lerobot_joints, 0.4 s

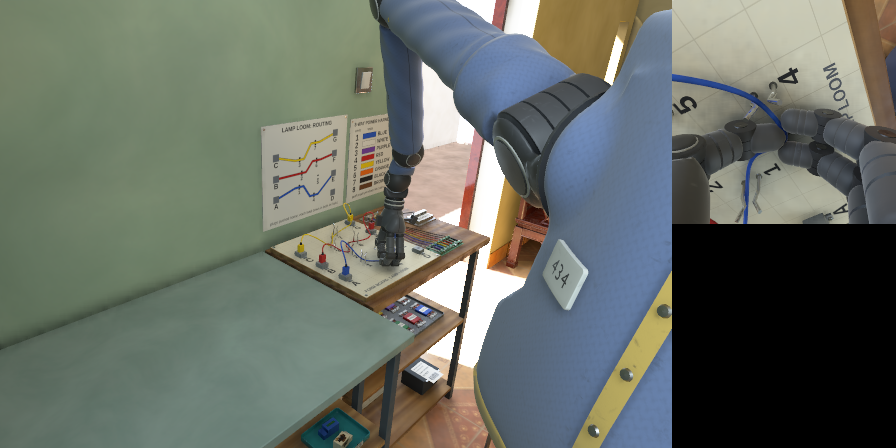R joints 151 64 102 94 25 24 2, 110 -942 20, 7 12 -99, -20 97 11, 0, tips 0 -10 159, 15 6 160, -15 6 160. Torso joints 741. Base. Camera 399 287 684, -10 -91 -40, -100 9 5
{"j1.pos": 151.3, "j2.pos": 64.3, "j3.pos": 101.9, "j4.pos": 94.4, "j5.pos": 24.7, "j6.pos": 23.9, "j7.pos": 2.3, "grip.pos": 0, "thumb_x.pos": 0.0, "thumb_y.pos": -10.5, "thumb_z.pos": 158.6, "index_x.pos": 15.2, "index_y.pos": 6.5, "index_z.pos": 160.0, "middle_x.pos": -15.2, "middle_y.pos": 5.9, "middle_z.pos": 159.7, "t1.pos": 741.4, "forward.pos": 0.0, "left.pos": 0.0, "turn_left.pos": 0.0}

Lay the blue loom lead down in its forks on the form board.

{"j1.pos": 151.1, "j2.pos": 66.3, "j3.pos": 100.0, "j4.pos": 91.2, "j5.pos": 33.2, "j6.pos": 27.3, "j7.pos": 5.9, "grip.pos": 0, "thumb_x.pos": 0.0, "thumb_y.pos": -6.0, "thumb_z.pos": 155.9, "index_x.pos": 15.2, "index_y.pos": 2.6, "index_z.pos": 157.7, "middle_x.pos": -15.2, "middle_y.pos": 2.7, "middle_z.pos": 158.2, "t1.pos": 741.9, "forward.pos": 0.0, "left.pos": 0.0, "turn_left.pos": 0.0}
